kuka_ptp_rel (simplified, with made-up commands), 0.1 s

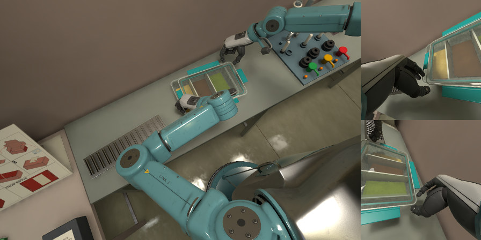R joints 88 21 -105 67 105 -34 -11, 582 -47 67, -12 9 -99, 64 77 -1, 14, tips 18 25 124, 21 69 125, 5 40 64. L joints 58 37 -77 122 22 -114 106, 428 191 71, -2 6 -100, -80 -60 -2, 31, tips 15 -24 124, 22 -70 126, 4 -70 126. Torso joints 311. Base. Camera 164 293 786, 33 -7 -94, -36 -93 -5

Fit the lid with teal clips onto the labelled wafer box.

R: PTP_REL {A1 0.28, A2 -0.04, A3 -0.45, A4 0.77, A5 -0.66, A6 0.39, A7 1.22}
R: GRIP(14.0)
L: PTP_REL {A1 0.11, A2 -0.54, A3 0.05, A4 -0.72, A5 -0.05, A6 0.13, A7 -0.19}
L: GRIP(30.3)
